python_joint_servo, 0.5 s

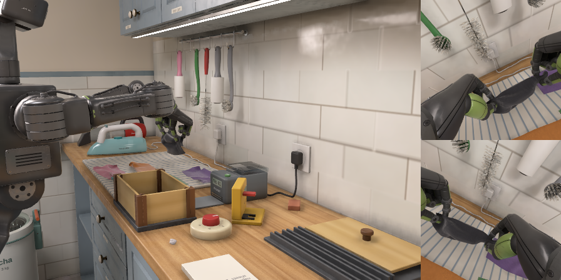R joints 95 0 -91 59 -118 68 -97, 648 78 140, 6 26 -97, 97 -23 0, 0, tips 15 38 123, 16 56 124, 7 44 65, -10 42 58, -21 41 52. L joints 77 30 -52 56 71 -71 10, 680 209 143, -7 -25 -97, -97 23 1, 0, tips 16 -39 122, 16 -55 124, 6 -45 62, -10 -43 56, -22 -42 51. Torso joints 435. Base. Camera -303 -1184 406, 65 74 -17, 75 -66 -1
right.servo_j([1.651, 0.008, -1.594, 1.023, -2.062, 1.188, -1.698])
right.gripper.move(0.000)
right.move_thumb(0.015, 0.038, 0.123)
right.move_index(0.016, 0.056, 0.124)
right.move_middle(0.007, 0.044, 0.065)
right.move_ring(-0.010, 0.042, 0.058)
right.move_little(-0.021, 0.041, 0.052)
left.servo_j([1.353, 0.519, -0.905, 0.982, 1.243, -1.243, 0.171])
left.gripper.move(0.000)
left.move_thumb(0.016, -0.039, 0.122)
left.move_index(0.016, -0.055, 0.124)
left.move_middle(0.006, -0.045, 0.062)
left.move_ring(-0.010, -0.043, 0.056)
left.move_little(-0.022, -0.042, 0.051)
torso.move(0.435)
base.move(0.000, 0.000, 0.000)

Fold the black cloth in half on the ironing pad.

right.servo_j([1.700, -0.054, -1.557, 0.838, -2.002, 1.199, -1.813])
right.move_thumb(0.016, 0.041, 0.122)
right.move_index(0.016, 0.053, 0.123)
right.move_middle(0.007, 0.044, 0.064)
right.move_ring(-0.010, 0.043, 0.058)
left.servo_j([1.504, 0.360, -0.894, 0.640, 1.263, -1.265, -0.012])
left.move_thumb(0.016, -0.048, 0.119)
left.move_index(0.018, -0.047, 0.121)
left.move_ring(-0.011, -0.043, 0.056)
left.move_little(-0.021, -0.041, 0.052)
